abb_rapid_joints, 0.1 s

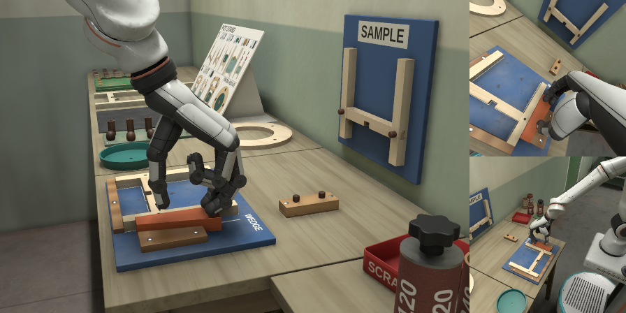R joints -23 6 131 -30 25 35, 489 178 58, -21 0 -98, 98 4 -21, 53, tips 22 29 176, 33 102 178, 9 104 178, -14 57 94, -30 56 85. Torso joints 501. Base. Camera 394 -496 362, 23 91 -33, 97 -26 -2
MoveAbsJ [-23.3,5.8,130.8,-30.2,25.1,35.5], vmax, fine, tool0;
g_MoveTo 53.0;
Set_thumb [21.6,28.7,176.1];
Set_index [33.2,102.2,178.2];
Set_middle [8.9,103.8,178.3];
Set_ring [-14.0,57.2,93.8];
Set_little [-30.3,55.6,84.9];
Set_torso [500.6];
Set_base [0.0,0.0,0.0];

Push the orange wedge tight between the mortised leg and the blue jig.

MoveAbsJ [-23.1,6.3,129.9,-28.1,26.9,32.3], vmax, fine, tool0;
g_MoveTo 56.3;
Set_thumb [21.6,28.9,176.1];
Set_index [35.2,109.2,179.2];
Set_middle [8.6,104.3,178.3];
Set_ring [-14.0,57.2,93.9];
Set_little [-30.0,55.6,85.0];
Set_base [0.1,0.0,0.0];
